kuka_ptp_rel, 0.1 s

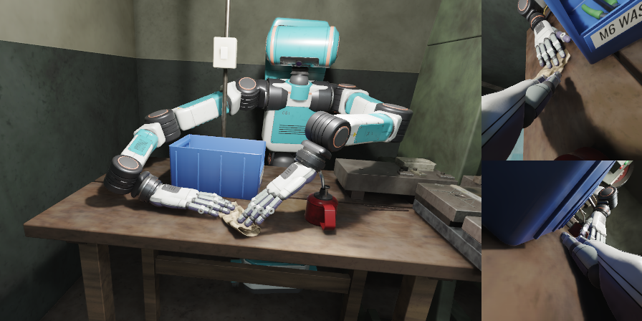R joints 64 61 -55 64 138 -80 -96, 569 -341 667, 7 43 -90, 12 89 43, 26, tips 56 103 75, 27 138 93, 4 149 98, -18 141 94, -39 120 81. L joints 98 3 -85 62 91 -66 -30, 633 -137 722, 6 18 -98, -9 98 17, 27, tips 55 -104 74, 27 -140 92, 4 -153 92, -18 -141 93, -40 -121 81. Torso joints 170. Camera 1205 -301 1036, -95 9 -29, 7 100 5

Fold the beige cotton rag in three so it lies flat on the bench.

R: PTP_REL {A1 0.35, A2 0.32, A3 0.25, A4 0.46, A5 -0.08, A6 -0.25, A7 0.66}
R: GRIP(8.7)
L: PTP_REL {A1 -0.07, A2 0.09, A3 -0.02, A4 0.15, A5 -0.06, A6 0.07, A7 0.06}
L: GRIP(12.6)
L: SET_middle({middle_x -0.8, middle_y 1.3, middle_z 1.4})
